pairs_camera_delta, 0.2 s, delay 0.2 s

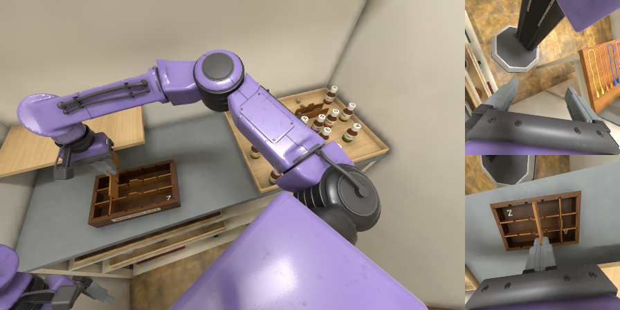R -351 42 531, 1 57 82, -95 26 -17, 3. L -275 332 347, 34 79 50, -18 58 -79, 94. Base. Head -44 55. Camera 640, 0 -57 -82

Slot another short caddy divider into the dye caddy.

R: position x=-9 y=+44 z=+55 rotation rx=+0.0 ry=+1.2 rz=+2.7 grip=-3 | L: position x=+1 y=-1 z=+0 | base forward=+0 left=+0 turn_left=+0.0
